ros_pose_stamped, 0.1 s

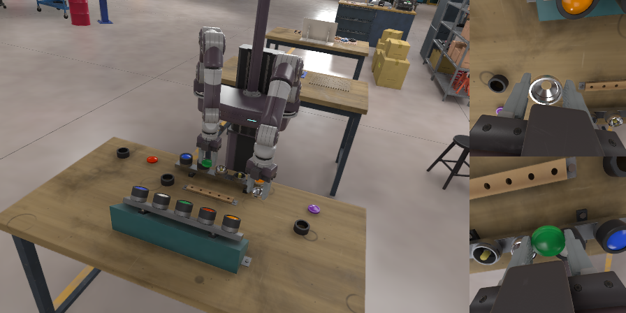R 327 -57 956, 0 -1 -100, 1 -100 1, 50. L 544 223 1043, 1 0 -100, -26 -97 0, 50. Base. Camera 1458 393 1752, -82 -24 -53, -34 94 10
right_pose: {position: {x: 0.3267, y: -0.0570, z: 0.9565}, orientation: {x: 1.000, y: 0.003, z: 0.001, w: 0.005}}
right_gripper: {position: 0.0499}
left_pose: {position: {x: 0.5435, y: 0.2234, z: 1.0427}, orientation: {x: -0.992, y: 0.129, z: -0.003, w: 0.001}}
left_gripper: {position: 0.0502}
base: {forward: 0.0000, left: 0.0000, turn_left: 0.000}

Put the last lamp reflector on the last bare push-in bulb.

right_pose: {position: {x: 0.3217, y: -0.0137, z: 0.9522}, orientation: {x: 1.000, y: 0.003, z: -0.001, w: -0.002}}
right_gripper: {position: 0.0399}
left_pose: {position: {x: 0.5436, y: 0.2237, z: 1.0424}, orientation: {x: -0.992, y: 0.129, z: -0.003, w: 0.001}}
left_gripper: {position: 0.0402}
base: {forward: 0.0001, left: 0.0000, turn_left: 0.000}
